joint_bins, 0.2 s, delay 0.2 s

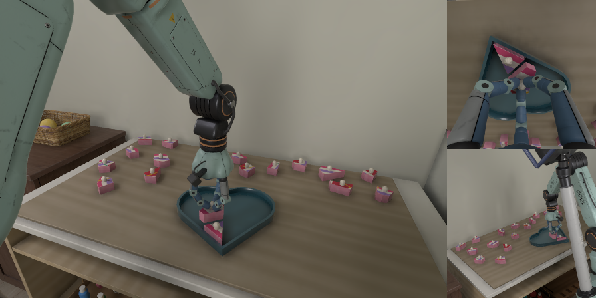R joints 12 13 113 4 44 -71, 405 -89 83, 0 0 -100, 56 83 0, 8, tips 0 -12 143, 11 5 143, -11 5 143. Torso joints 164. Base. Camera -73 -270 452, 87 28 -40, 32 -95 2

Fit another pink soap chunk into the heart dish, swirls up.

128 131 130 129 123 127 0 128 128 128 128 128 128 128 128 128 128 128 128 128
